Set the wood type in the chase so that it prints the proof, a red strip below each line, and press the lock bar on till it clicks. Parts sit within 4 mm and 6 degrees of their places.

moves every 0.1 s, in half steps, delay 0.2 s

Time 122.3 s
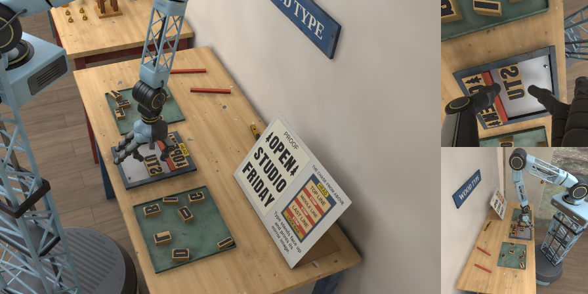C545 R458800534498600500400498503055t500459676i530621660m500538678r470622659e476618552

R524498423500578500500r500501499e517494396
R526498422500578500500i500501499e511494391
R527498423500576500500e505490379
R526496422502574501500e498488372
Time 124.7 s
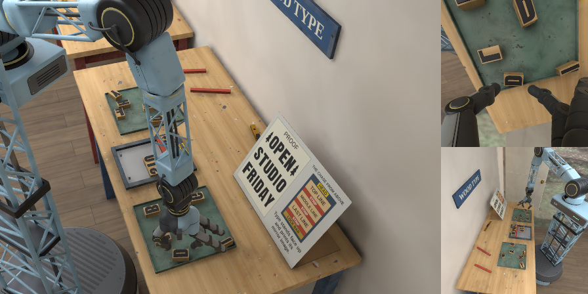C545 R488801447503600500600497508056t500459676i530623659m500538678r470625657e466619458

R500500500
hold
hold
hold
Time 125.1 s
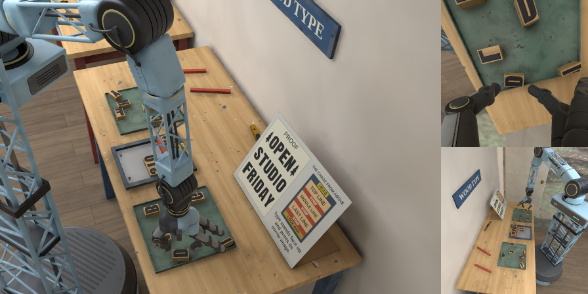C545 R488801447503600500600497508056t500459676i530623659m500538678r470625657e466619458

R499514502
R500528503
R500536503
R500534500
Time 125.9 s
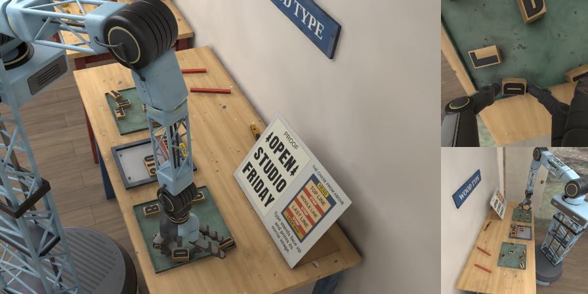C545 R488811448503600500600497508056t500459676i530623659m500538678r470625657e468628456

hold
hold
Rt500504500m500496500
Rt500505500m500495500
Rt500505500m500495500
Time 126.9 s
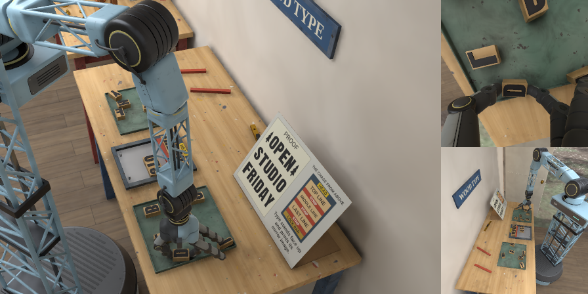C545 R488812447503600500600497508048t500463676i530622659m500534678r470624657e468629456

Rr500498502
Ri500503498r500497502
hold
R499488502r500498501
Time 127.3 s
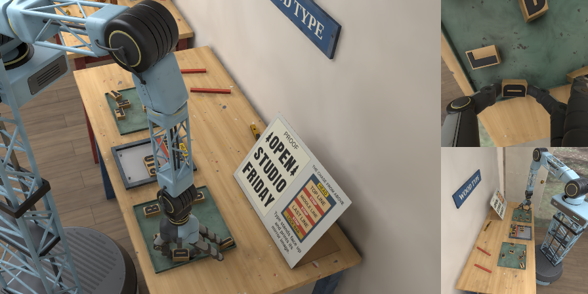C545 R488812447503600500600497508048t500463676i530619662m500534678r470620661e468629456

R499468502r500499501
R498450509
R492440524500498500500
R482452551500494500500
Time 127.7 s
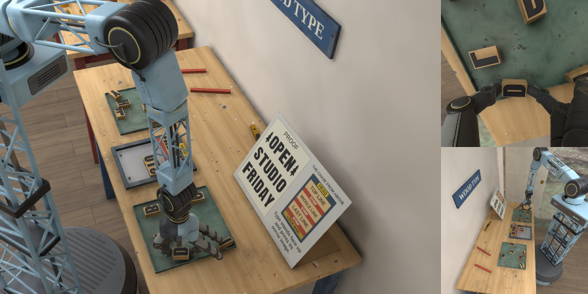C545 R488806448503600500600497508048t500463676i530620661m500534678r470616664e467623457

R470476580500492500500
R465494601500492500500
R463498607500490500500
R460498607500490500500e522496551
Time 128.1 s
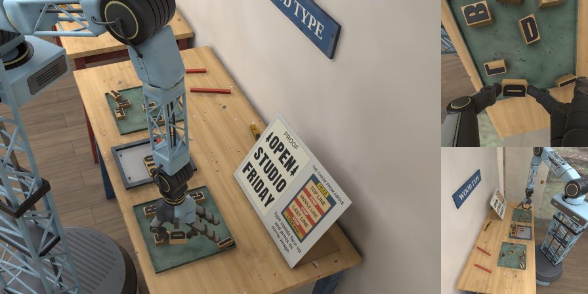C545 R483799461504600500599496513048t500463676i530620661m500534678r470616664e468615465

R460498607500490500500e522500554
R463500607502490501500e525502561
R463500607502490501500e525504563
R462498609500490500500e524506568
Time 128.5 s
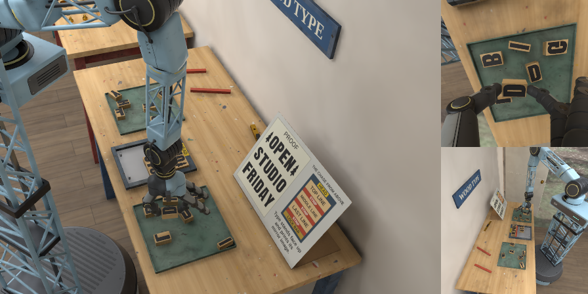C545 R475799484504600500598496520048t500463676i530620661m500534678r470616665e473615477

R460498607500490500500e524506572
R461498606500490500500e522508578
R463498607502490501500e520512584
R463498607502490501500e518510590
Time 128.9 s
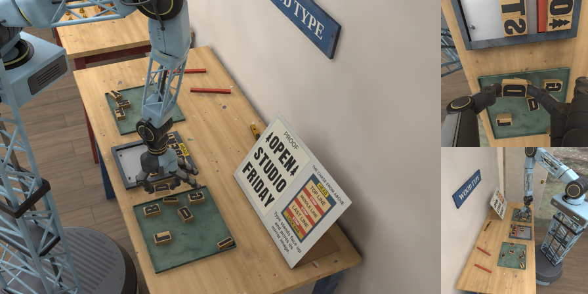C545 R465799510504600501596496528048t500463676i530620661m500534678r470616665e478616493

R462498609500490500500e515510594
R460498607500490500500e511512596
R462498609500490500500e506510599
R463498600500490500500e502508598
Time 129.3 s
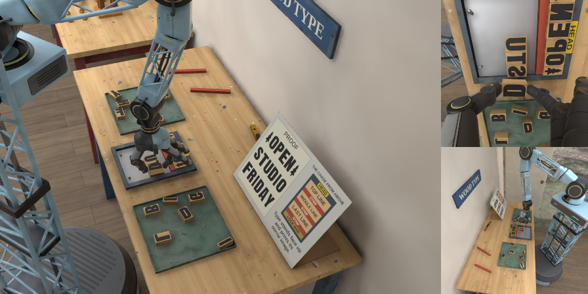C545 R458798531504600501594496534048t500463676i530620661m500534678r470616665e481618513

R467498588500490500500e496506589
R477504565500492500500e498510563
R487516538
R496520515
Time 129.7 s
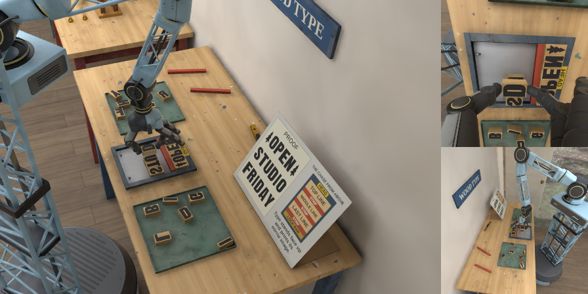C545 R451798551504600501591496541048t500463676i530620661m500534678r470616665e481620532

R498516503
R500510500
R500508500
R500506500
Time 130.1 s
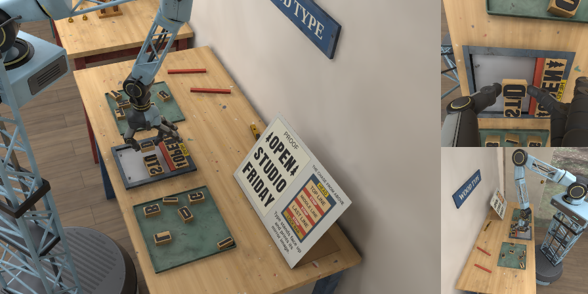C545 R450802554504600501591496541048t500463676i530620661m500534678r470616665e482624534

R500504500
hold
hold
hold
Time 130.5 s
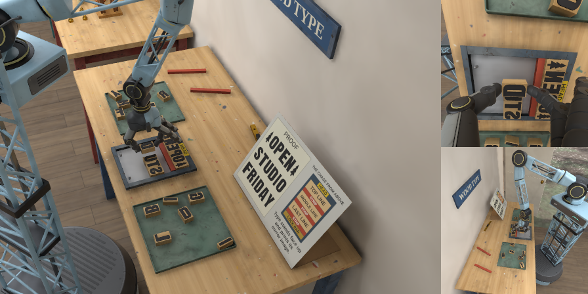C545 R450803554504600502591496541048t500463676i530620661m500534678r470616665e483626534

R500510500502500501500
R501522498
R501532498502502501500
R501532498
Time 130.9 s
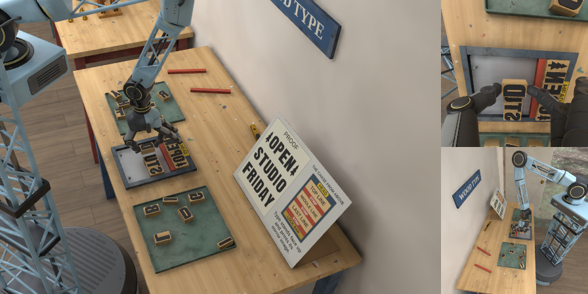C545 R450806554503600502591496541048t500463676i530620661m500534678r470616665e483628533

R501524498
R501512496
R501504496
R501502496
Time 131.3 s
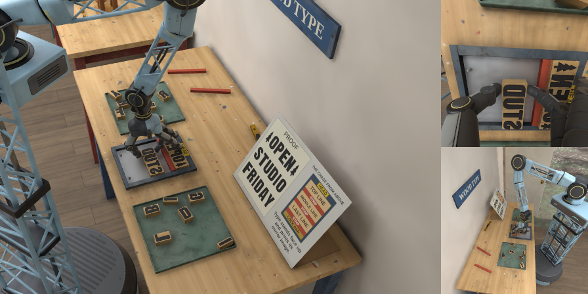C545 R450811554503600502591496541048t500463676i530620661m500534678r470616665e485634532

R501500498
hold
hold
hold
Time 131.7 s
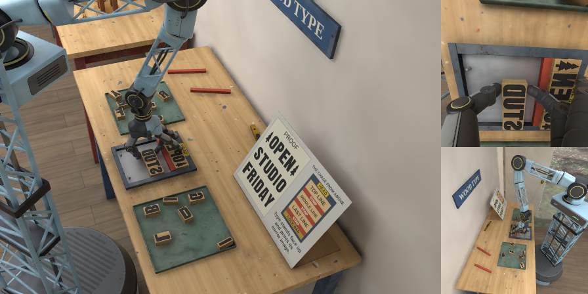C545 R450811553503600503591496540048t500463676i530620661m500534678r470616664e485634531

R500502500t500501500m500498500
Rt500501500m500499500
R500500500t500499500m500501500
R500496500m500501500
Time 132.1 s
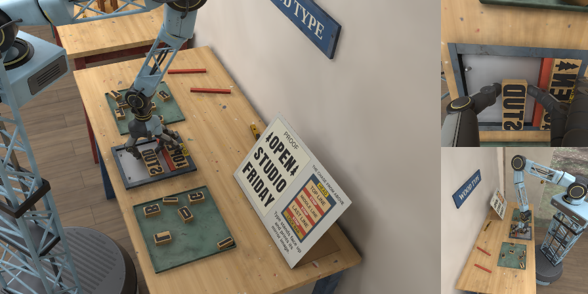C545 R450811553503600503591496540048t500463676i530620661m500534678r470616664e485634531

R500480500t500498500m500502500
R502462497t500498500
R510452483500498500500t500497500m500502500e488444483
R525454466t500498500i500502498m500502500r500504497e487440470
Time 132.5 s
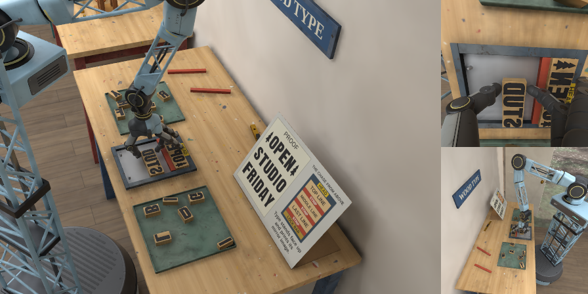C545 R450807553503600503591496540051t500461676i530620661m500536678r470616664e484629531

R542470444500498500500i500504497m500502500r500506495e490454453
R558488426500496500500i500504496r500507494e493468442
R564496418499496502500i500503497e494478441
R566496414499496502500i500502498r500504497e493480442
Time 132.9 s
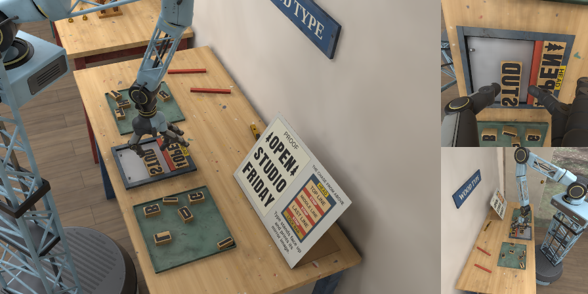C545 R459800542503600503590496543055t500460676i530623659m500538678r470621660e482620522

R564498413500496500500i500503497e493482442
R563498415500496500500e492488444
R565496416500496500500i500505496
R566496414498496499500i500503497
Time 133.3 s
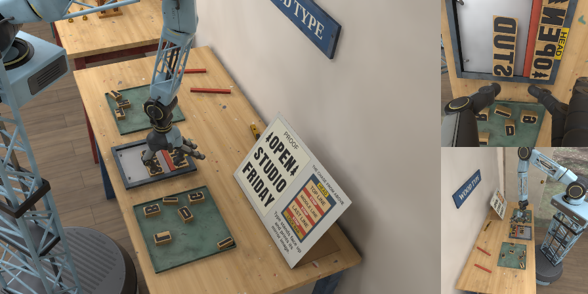C545 R473800524503600503589497546055t500460676i530620661m500538678r470624658e480616509

R566498414498496499500i500505496r500502498
R566498414500496500500i500502498
R565498416500496500500
R563496415498496499500
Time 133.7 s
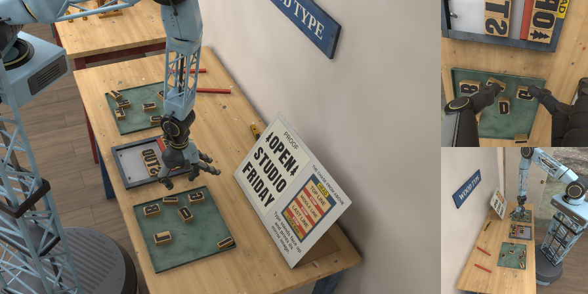C545 R487799505502600502587497549055t500460676i530624657m500538678r470623659e479615499

R563496415498496499500r500503497
R566498414498496499500
R566498414501496498500
R565496416501496498500
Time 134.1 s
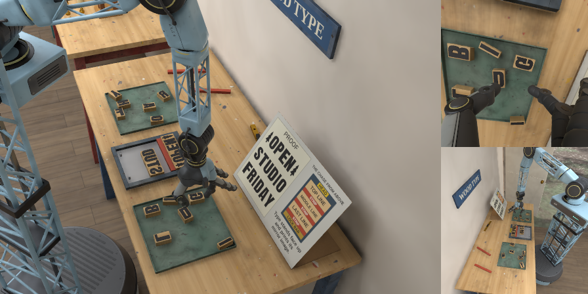C545 R501798486502600502586497552055t500460676i530625657m500538678r470623659e477616489

R563496415498496499500
R564498418498496499500
R556500427
R545500439498498499500
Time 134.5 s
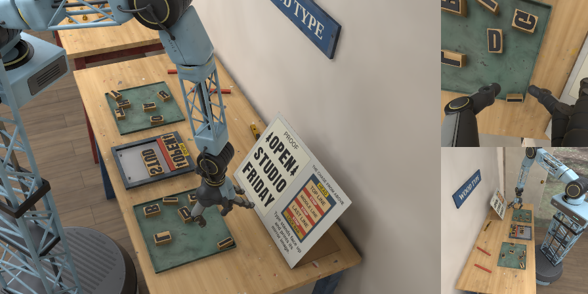C545 R516798469502600502584497554055t500460676i530625657m500538678r470622659e476620480

R527508463
R512516484
R504516495
R501512498
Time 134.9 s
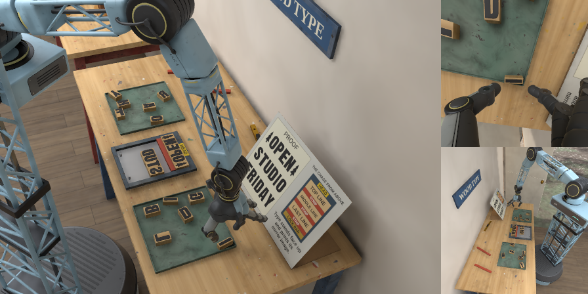C545 R522800459502600502583497555055t500460676i530625657m500538678r470622659e476625475

hold
R499504502
hold
hold
